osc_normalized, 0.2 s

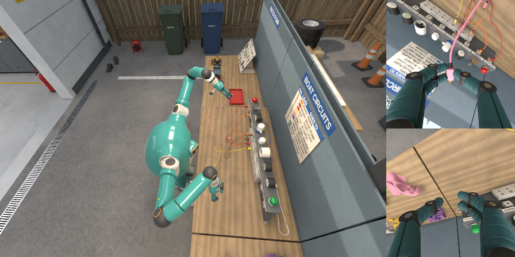R 340 -369 1153, 21 -9 -97, 33 94 -1, 27, tips 0 -22 145, 12 21 146, -12 21 146. L 401 274 1321, 70 -13 -71, -29 85 -44, 8, tips 0 13 144, 12 -13 146, -12 -12 146. Base. Camera 302 -713 2197, -11 61 -78, 99 10 -7

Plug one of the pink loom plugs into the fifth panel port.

[0.000, 0.000, 0.000, 0.000, 0.000, 0.000, 0.57, 0.000, 0.000, 0.000, 0.000, 0.000, 0.000, 0.000, 0.000, 0.000, 0.085, -0.166, -0.310, 0.131, 0.200, -0.065, 1.00, 0.000, 0.038, 0.031, 0.000, -0.031, 0.019, 0.000, -0.025, 0.019, 0.000, 0.000, 0.000]
